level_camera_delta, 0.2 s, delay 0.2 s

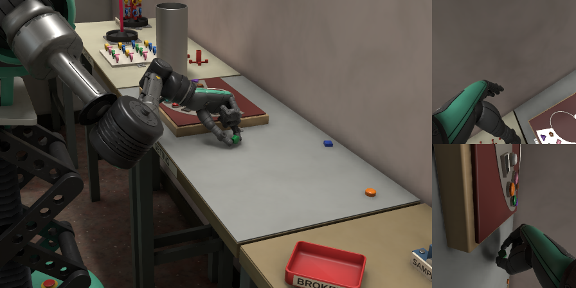R 53 544 1198, 57 66 -48, 66 -2 75, 7, tips 16 31 125, 15 62 125, 7 44 68, -10 41 61, -21 40 55. L 19 192 1538, 0 100 0, -92 0 -39, 96, tips 15 12 123, 21 -106 124, 4 -106 125, -13 -107 122, -28 -104 102. Base. Camera 563, 1 42 91, 100 -3 0

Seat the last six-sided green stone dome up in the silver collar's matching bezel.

R500506500500500499493t500505499i501496499m500500500r500499500l501499501 B500500500
